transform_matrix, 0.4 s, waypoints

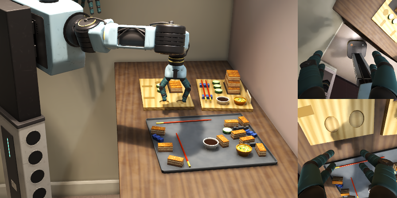R 401 -303 78, -6 -6 -100, 69 -72 0, 60, tips 19 -38 131, 19 38 131, -19 38 131, -19 -38 131. L 349 218 335, 0 0 -100, 0 -100 0, 112, tips 19 66 131, 19 -66 131, -19 -66 131, -19 66 131. Base. Camera -676 -1403 789, 59 69 -43, 76 -65 2
right matrix: 0.718 0.694 -0.056 0.401 0.691 -0.720 -0.057 -0.303 -0.080 0.002 -0.997 0.078; gripper: 0.060; thumb: 0.019 -0.038 0.131; index: 0.019 0.038 0.131; middle: -0.019 0.038 0.131; ring: -0.019 -0.038 0.131
left matrix: 1.000 0.001 -0.003 0.349 0.001 -1.000 -0.002 0.218 -0.003 0.002 -1.000 0.335; gripper: 0.112; thumb: 0.019 0.066 0.131; index: 0.019 -0.066 0.131; middle: -0.019 -0.066 0.131; ring: -0.019 0.066 0.131
base: 0.000 0.000 0.000

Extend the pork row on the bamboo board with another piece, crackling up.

right matrix: 0.775 0.613 -0.153 0.294 0.601 -0.790 -0.123 -0.417 -0.196 0.003 -0.981 0.078; middle: -0.019 0.037 0.131
left matrix: 1.000 0.001 -0.001 0.349 0.001 -1.000 -0.001 0.218 -0.001 0.001 -1.000 0.336
